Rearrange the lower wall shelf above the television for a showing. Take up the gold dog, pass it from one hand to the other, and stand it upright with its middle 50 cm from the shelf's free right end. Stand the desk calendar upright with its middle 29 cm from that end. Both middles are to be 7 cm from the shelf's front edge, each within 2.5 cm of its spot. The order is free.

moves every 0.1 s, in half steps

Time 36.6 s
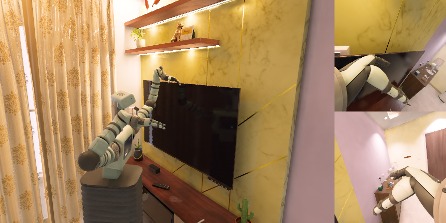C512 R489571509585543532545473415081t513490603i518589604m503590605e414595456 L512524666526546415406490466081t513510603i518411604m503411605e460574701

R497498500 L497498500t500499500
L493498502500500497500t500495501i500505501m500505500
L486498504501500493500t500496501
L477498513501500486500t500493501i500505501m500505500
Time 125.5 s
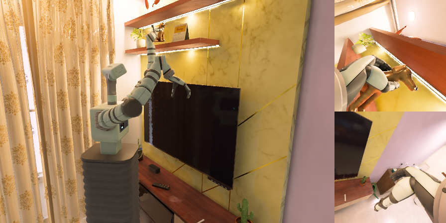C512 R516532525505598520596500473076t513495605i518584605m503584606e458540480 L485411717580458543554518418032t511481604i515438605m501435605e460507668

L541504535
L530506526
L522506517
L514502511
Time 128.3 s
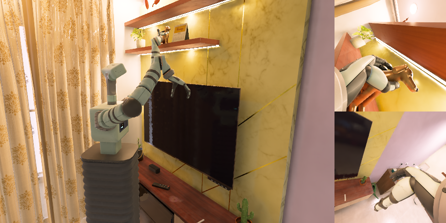C512 R516532524506598520596500473076t513495605i518584605m503584606e458540479 L495417723580458543554518418032t511481604i519439605m502434605e465512673

hold
hold
hold
hold
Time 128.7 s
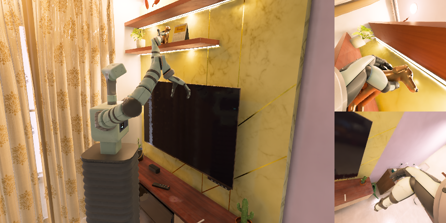C512 R516532525506598520596500473076t513495605i518584605m503584606e458540479 L495417724580458543554518418032t511481604i519438606m502434605e465512673

L497496498
hold
hold
L495496496t505465485i498524492
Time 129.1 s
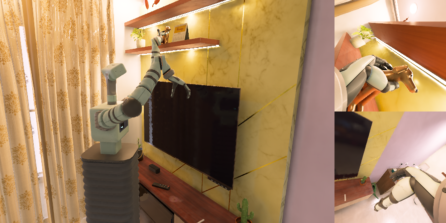C512 R516532524506598520596500473076t513495605i518584605m503584606e458540479 L495417724580458543554518418032t510481604i519438606m502434605e464512673

L495498496t503474491i498517495m500509498
Lt501492498i499505499m500503499
Lt499500500i500499500m500499500
Lt499501500i501499500m500498500
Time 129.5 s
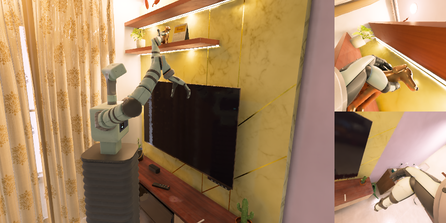C512 R516532524505598520596500473076t513495605i518584605m503584606e458540479 L495417723580458543554518418035t511483604i519437606m502433605e465512673

Lt499501500i501499500m500498500
Lt499502500i501498500m500497500
Lt500507500i500495500m500494500
Lt501513500i499490500m501489500
Lt502515500i499487500m501487500
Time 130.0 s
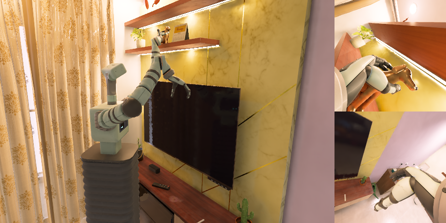C512 R516532524506598520596500473076t513495605i518584605m503584606e458540479 L495417723580458543554518418048t511489605i519431606m502426605e465512673

Lt502510500i499491500m501491500
Lt501505500m501498500
Lm500502500
Lm500504500
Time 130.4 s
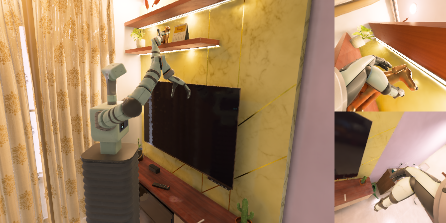C512 R516532524506598520596500473076t513495605i518584605m503584606e458540479 L495417723580458543554518418066t513499605i518422606m503420605e465512674

hold
hold
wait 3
L498498503
hold
